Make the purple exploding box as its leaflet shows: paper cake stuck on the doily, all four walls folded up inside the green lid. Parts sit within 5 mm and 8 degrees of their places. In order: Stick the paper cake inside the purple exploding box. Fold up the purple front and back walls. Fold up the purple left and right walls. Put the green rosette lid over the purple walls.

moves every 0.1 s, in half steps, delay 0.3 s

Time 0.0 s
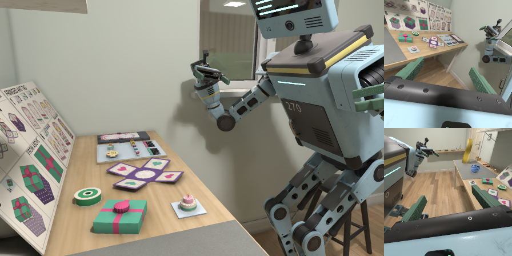C513 R524512523529522407408482467110e543567586 L597517403417530547545486588110e680562404

hold
B501501499
B505505496
B509510491
B514515487
B519520483
B522524480
B525527477
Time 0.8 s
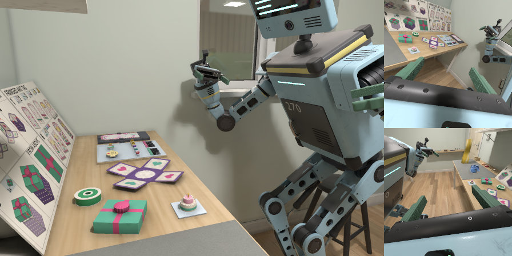C513 R522512522528522406407482468110e543567584 L593517401418530548546486588110e675562398

B528530474
B531532472
B533534470
B534535469
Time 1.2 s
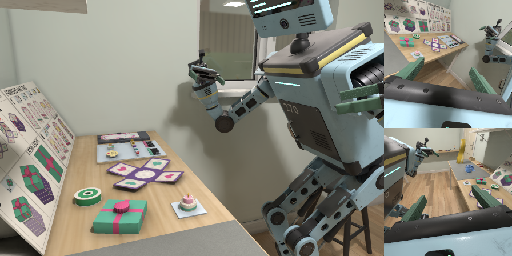C513 R515512515520522405405482476110e540567576 L576517389422530554553486584110e659562382

B533535470
B533535470
B532533471
B530531472
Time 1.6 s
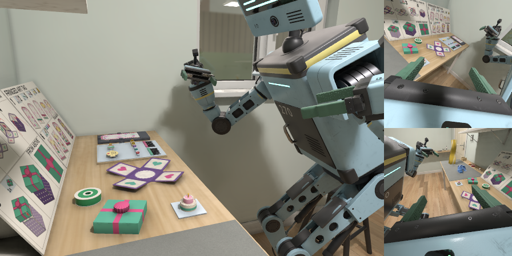C513 R504512507511522403403482484110e535567566 L554517376427530562560486578110e635562362

B527529475
B524526477
B521522481
B517519484
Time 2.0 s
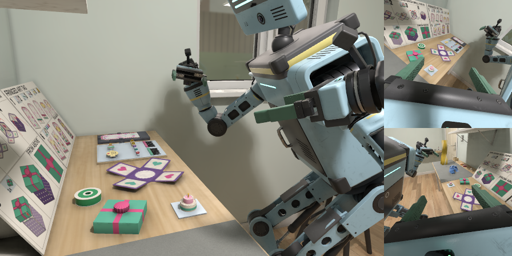C513 R494512502503522403402482493110e530567558 L532517367433530568567486573110e613562346

B513514488
B508509492
B504504497
hold
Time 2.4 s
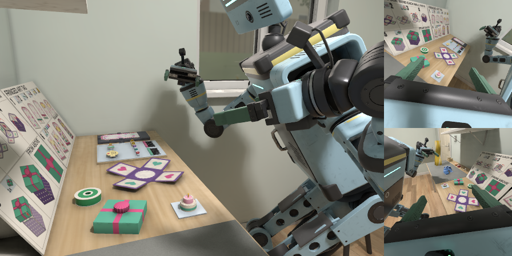C513 R488512499498522402402482497110e527567553 L520517363436530571570486570110e598562337

hold
hold
hold
R492508494504502498497e501496508 L496508505496502499500
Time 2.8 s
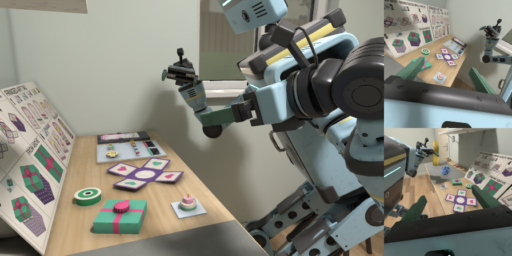C513 R488512499498522402402482498110e527567553 L518517362437530571571486569110e597562336

R483520489510504497500e502492517 L494518511491506495495
R466536481518508494483 L491532518485510493500
R453550473525512491470 L486544527476514491493
R446556468527512491500 L484550530473516489500
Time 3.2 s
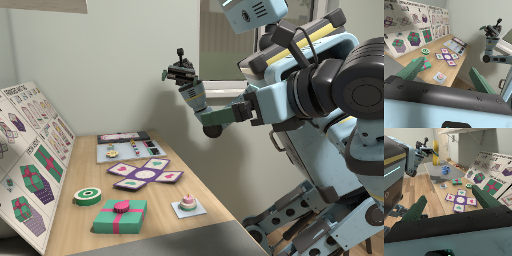C513 R486513498497524403402483499107e527567554 L518518363438532571572487568110e597562335

R445560467530512491484 L484554530473516489496
R445560467531514489500 L484554530473516489500
R445560467531514489484 L484554530470518489497
R445560467530514491500 L484556530470518489500
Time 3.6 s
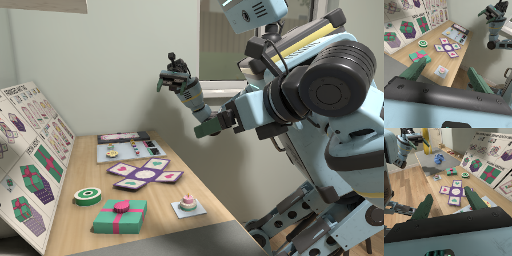C513 R474526491491545411401490505063e523563555 L514530369450551570579494561097e595557331

R444560468530514491484e471480472 L484554530472516488495
R445558469530514491500e468478467 L483552528472516488500
R446558468531514489485e466476465 L483552528470516489496
R445560469533514490500 L483552528472516490500
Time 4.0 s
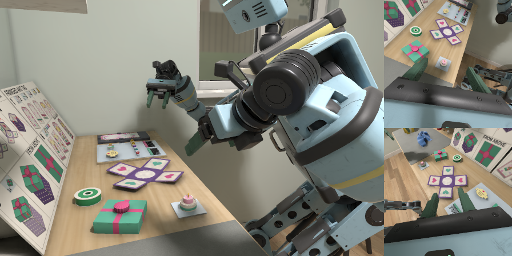C513 R462539484487565425401496513033e517558551 L510542376465570563586498550089e589548324

R445558469532514492488 L483550528473516489496
R448554469529514492500 L484548526473516489500
R453550473526514493495 L484544523475514490500
R465536480521510493500 L489532517482510494500
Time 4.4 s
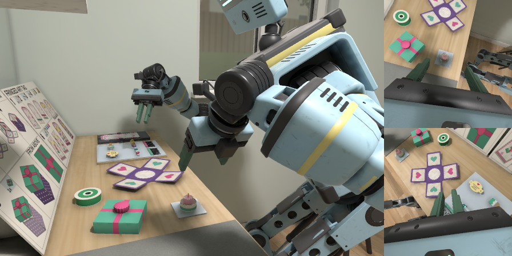C513 R451551478486580442402499521011e510552543 L507552382477583551592500540081e578534316

R479522488514506496500 L494520511490506497500
R492510494 L496510505496504499500
R497502498 L499502502
hold
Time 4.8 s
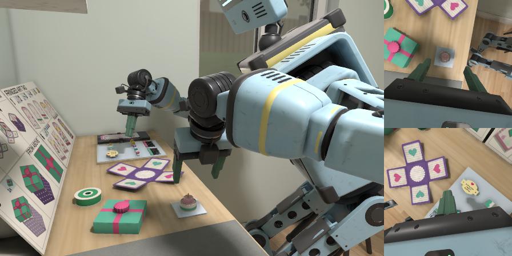C513 R442560473488590458404500529000e505547535 L504561386488592538595500531081e566518313

hold
hold
L499506502500500500497
L496512502500500500490
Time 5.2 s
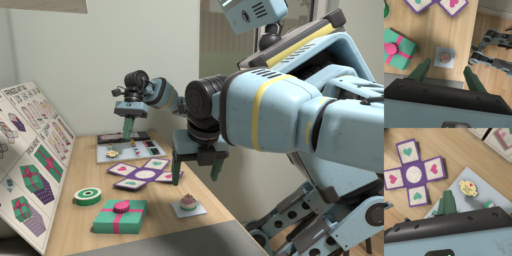C513 R442561472487591460405500530000e505546534 L504562387488592537595500530081e566517313

L493522502
L492532504500500500493
L491536508
L491536508500500500497
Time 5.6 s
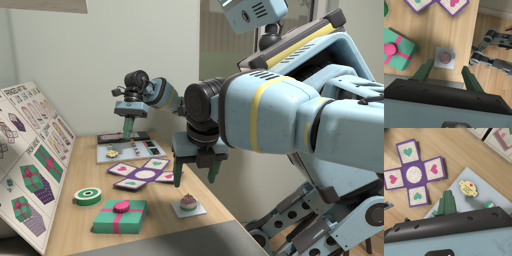C513 R442561472487591460405500530000e505546534 L503565387488592537596500530071e565516313

L493536509
L494534511500498500496
L494530511
L497526510
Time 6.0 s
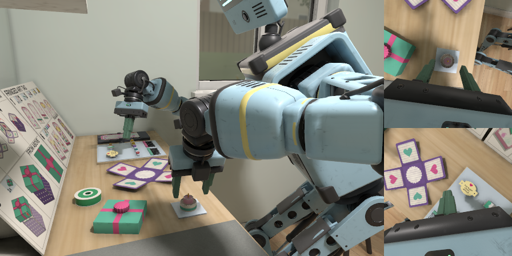C513 R442561472487591460405500530000e505546534 L501574389489592537596500530057e560511313

L498518509
L499512504
L499506502
hold
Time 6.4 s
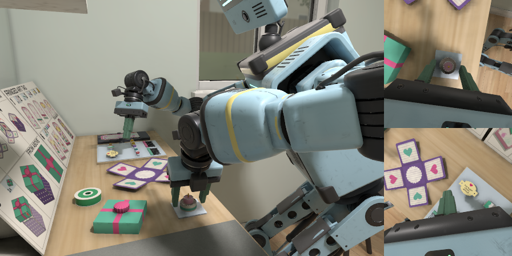C513 R442561472487591460405500530000e505546534 L500579391488592537595500530057e555506315

hold
L500500500500500500480
hold
hold
hold
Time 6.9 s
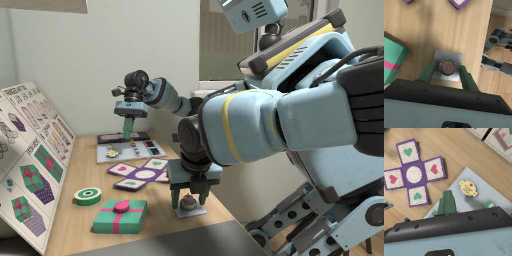C513 R442561472487591460405500530000e505546534 L500579391488592537595500530057e554506315

hold
hold
L500490500
L499480502
L498466503
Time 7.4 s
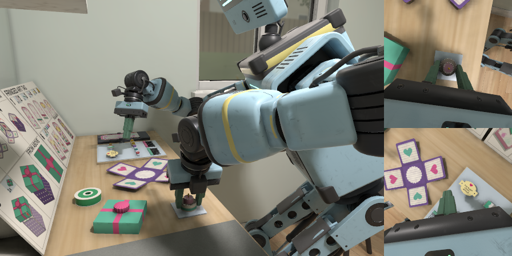C513 R442561472487591460405500530000e505546534 L500579391488592537595500530039e554505315

L495454506500502500500
L489454517500506500500
L482462526500512500500
L469474539500520500500e430436531
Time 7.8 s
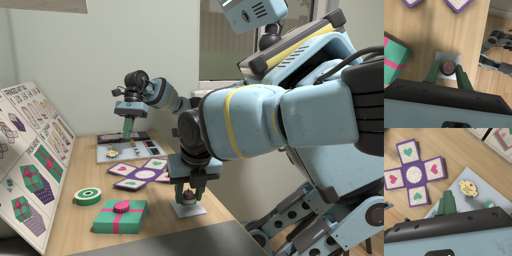C513 R442561472487591460405500530000e505546534 L499572392488592537595500530039e555505314

L459488552500526500500e411430544
L453498562500530500500e400438559
L449500567500532500500
L448502569500534500500
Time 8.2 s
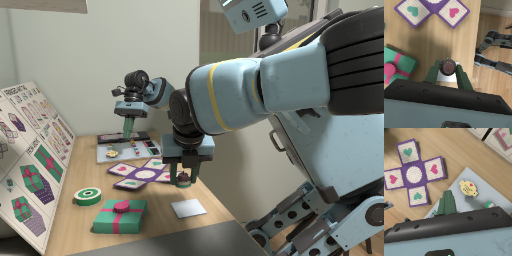C513 R442561472487591460405500530000e505546534 L494566399493592538598500519039e541491321

L448504569502534501500
L451504568502532501500
L449504567500532500500
L449506567500530500500
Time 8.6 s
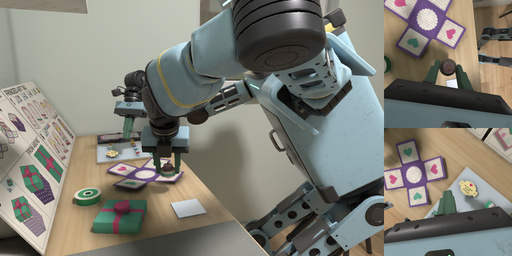C513 R442561472487591460405500530000e505546534 L483566414503592539600500493039e519484337

L449510567502526501500e442532564
L450518563500516503500e451542556
L455522556499508502500e459542552
L466518542e470550535
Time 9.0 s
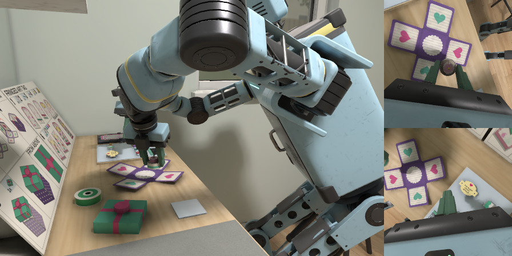C513 R442561472487591460405500530000e505546534 L472568430512592537595499469039e504488352

Re498498499 L478514528e483556512
L488508511e494536501
hold
L500498500
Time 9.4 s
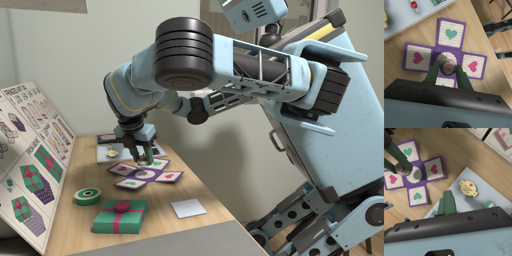C513 R442561472487591460405500530000e505546534 L463572441514592536593500464039e497499361

hold
hold
hold
hold
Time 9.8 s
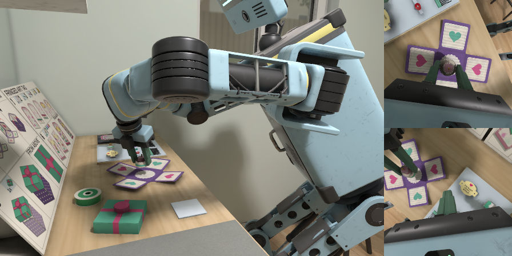C513 R442561472487591460405500530000e505546534 L463572441514592536593500464039e497500361

L503506500
L506514499
L510524497
L511528496
L508528496
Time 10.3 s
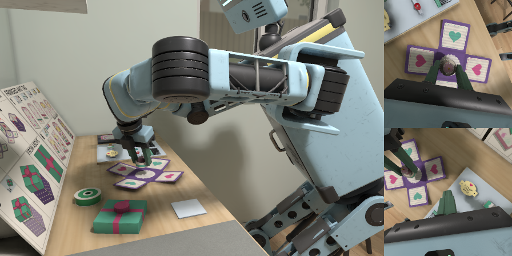C513 R442561472487591460405500530000e505546534 L463574441514592536593500464039e497501360

L504522498
L503514500
L500508500
hold
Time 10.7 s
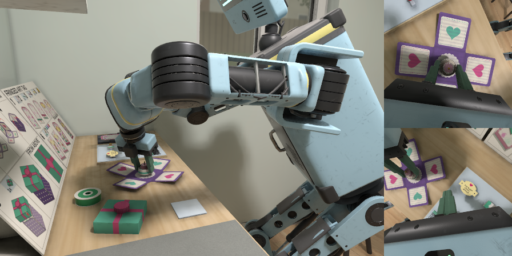C513 R442561472487591460405500530000e505546534 L465580441514592536593500464039e497503360

hold
L500500500
L500494500500500500500
L500490500
L500488500
hold
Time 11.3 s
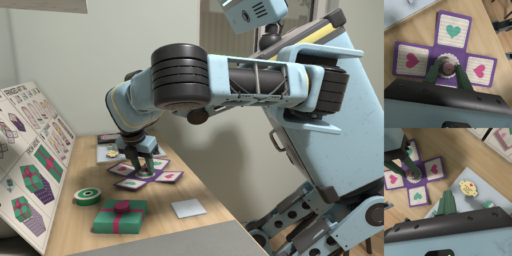C513 R442561472487591460405500530000e505546534 L465580441514592536593500464039e497503360

hold
L500500500
hold
hold
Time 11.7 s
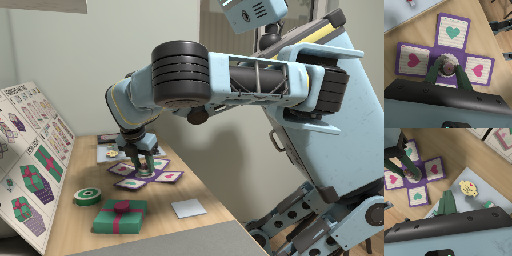C513 R442561472487591460405500530000e505546534 L465578441514592536593500464039e497502360

L500494500
L500488500
L500480500
L500476500
L500480500
L500488500
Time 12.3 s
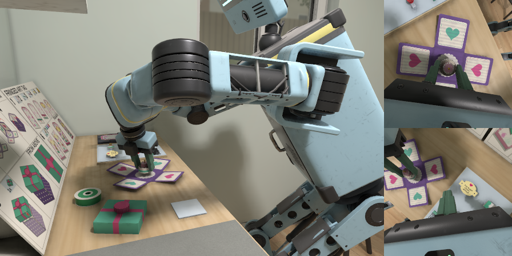C513 R442561472487591460405500530000e505546534 L465576441514592536593500464039e498501359

L500498500
L499508502
L500520500
L500528500e497524500
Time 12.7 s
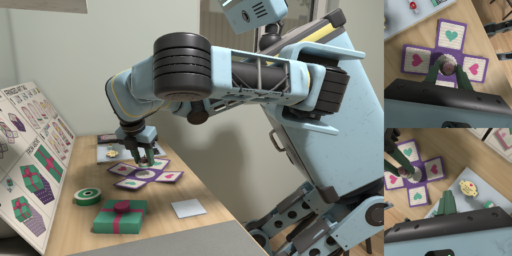C513 R442561472487591460405500530000e505546534 L465573441514592536593500464039e498499359

L500528500e498522499
L500522500
L500514500
L500508500
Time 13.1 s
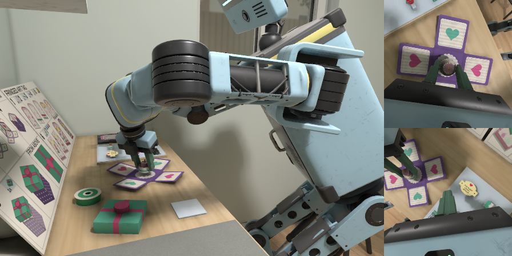C513 R442561472487591460405500530000e505546534 L465579441514592536593500464039e497503360

hold
hold
L500504500
L500506500
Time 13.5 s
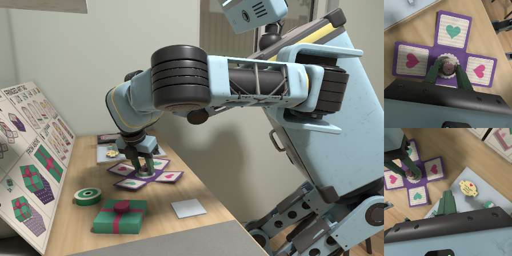C513 R442561472487591460405500530000e505546534 L465580441514592536593500464039e497504360

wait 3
L500500500
L500496500
L500490500
L500488500
L500492500
hold
hold
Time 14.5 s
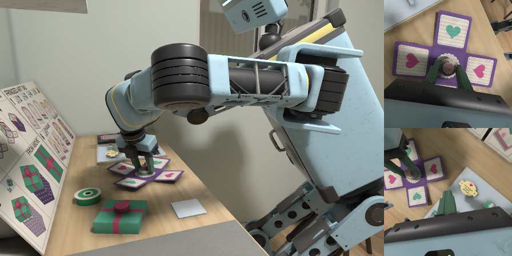C513 R442561472487591460405500530000e505546534 L465579441514592536593500464039e497503360

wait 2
L500502500
L500506500
L500508500
L499508502500500500524
hold
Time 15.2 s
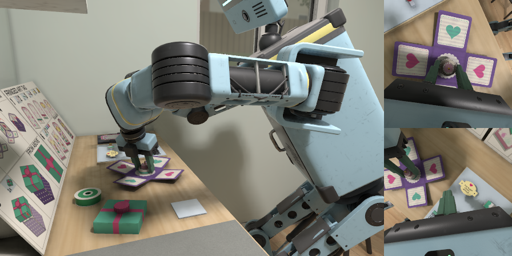C513 R442561472487591460405500530000e505546534 L465579441514592536593500464039e497503360

hold
hold
L500498500
L500492500
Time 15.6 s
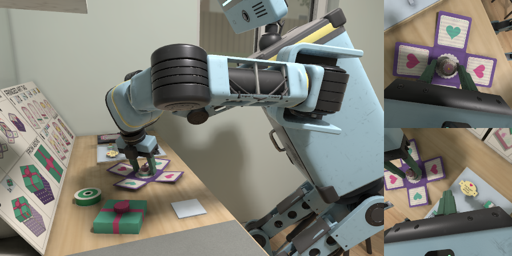C513 R442561472487591460405500530000e505546534 L465580441514592536593500464063e497504360

L501482498
L501468498
L507458498501498498490
R496504492 L523460493
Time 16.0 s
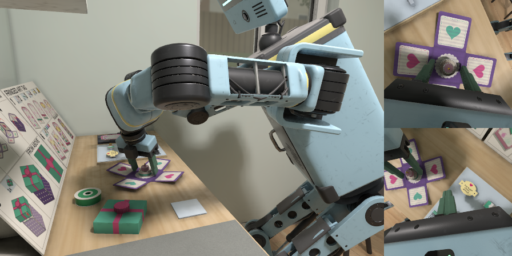C513 R442561472487591460405500530000e505546534 L465578441514592536593500464063e497502360

R492510484 L541468487503498500478
R485518470 L559484480503496500500e528490456
R478524457 L574496474503496500480e534500448
R474530452 L581504472504496498500
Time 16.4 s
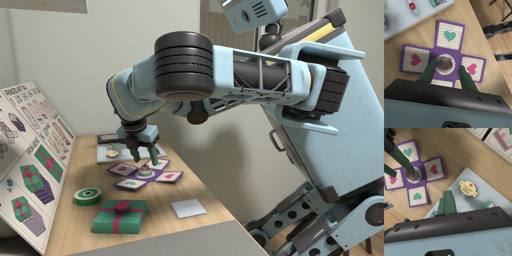C513 R441562471487591460405500530000e504546533 L468570440514592537594500465046e501497355

R474532449500502500500 L581508472502498497485
R471530449 L573516476501498498500
R474532452 L561526482501498498495
R480532464 L541534487
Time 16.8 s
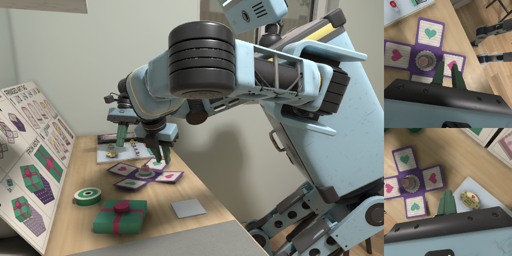C513 R435568460488591460405501530000e503544523 L487570433513591540595500468006e508497344

R486534476 L525536491
R493530489 L510532497
R498526496 L503526500
R500520500 L500520500e494514501
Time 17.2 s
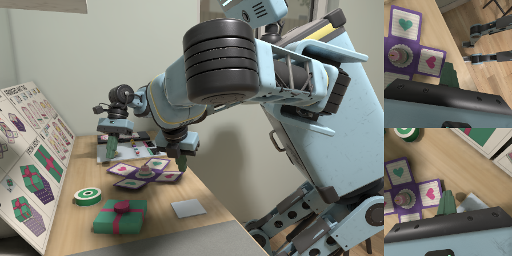C513 R431575453488591460405501531000e502541515 L496576430513591541595500469000e512499340

R500516500 L500516500e500514500
R500510500 L498510499
R500508500 L498506499
hold
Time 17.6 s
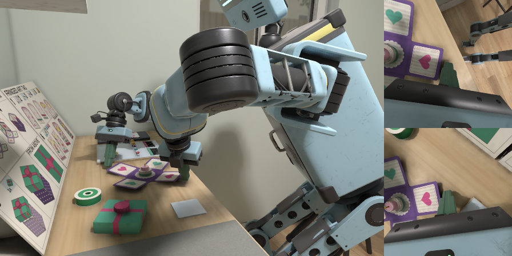C513 R431580451488591460405500531000e502543514 L497581430513591540595500469000e511502340

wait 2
R500506500 L496502499
R503502500 L492498501
R507500498 L489498501
R511496496500502500500 L489498504
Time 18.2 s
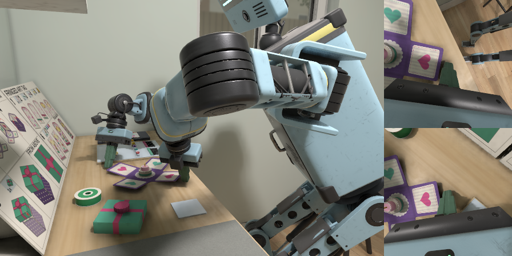C513 R431580452487591460405500531000e502543514 L497581430513590541595500469000e511502340

R512496497e507514501 L492498504
R510498497 L496498502
R505500497 L497500500
R504500498
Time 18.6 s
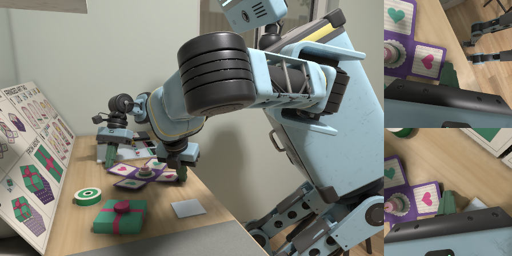C513 R432580451486591460405500532000e503545515 L495581431513591540595500469000e510501341

hold
hold
hold
R504498498 L497496500
